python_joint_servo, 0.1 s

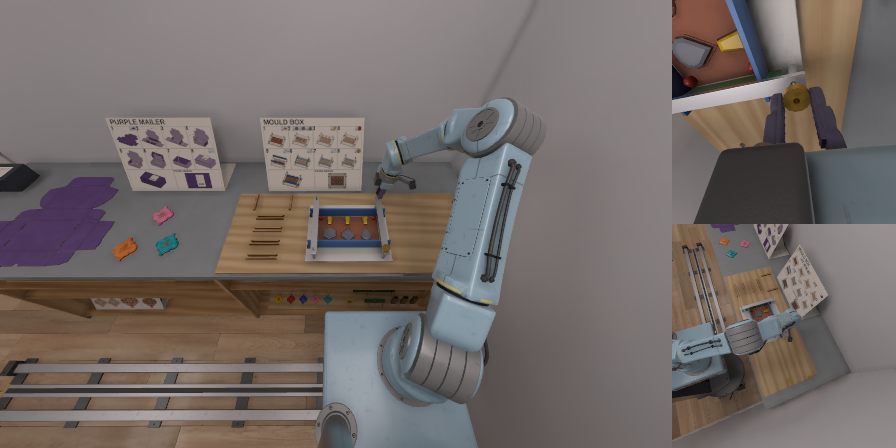R joints 23 50 33 96 -38 48 -83, 608 13 112, 0 14 -99, 100 0 0, 26. Torso joints 523. Base. Head 0 54. Camera 13 184 741, 59 0 -81, 0 -100 0
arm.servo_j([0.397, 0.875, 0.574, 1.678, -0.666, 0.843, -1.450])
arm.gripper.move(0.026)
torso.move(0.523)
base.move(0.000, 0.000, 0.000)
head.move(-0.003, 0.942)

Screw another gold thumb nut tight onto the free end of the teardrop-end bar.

arm.servo_j([0.396, 0.878, 0.572, 1.683, -0.667, 0.833, -1.444])
arm.gripper.move(0.016)
